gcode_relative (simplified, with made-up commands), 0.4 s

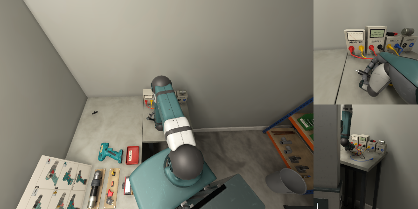R 552 -96 11, 55 35 -76, 58 -82 4, 0, tips 18 35 106, 19 55 108, 6 44 64. Base. Camera 6 138 950, 53 -28 -80, -47 -88 0

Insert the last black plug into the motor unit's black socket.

G91 G1 X-10.0 Y-49.9 Z52.8 A6.9 B4.8 C-9.9 S0.5
M100 (thumb) -0.4 -5.9 3.6
M100 (index) -1.6 5.3 4.1
M100 (middle) 0.0 0.5 -1.1
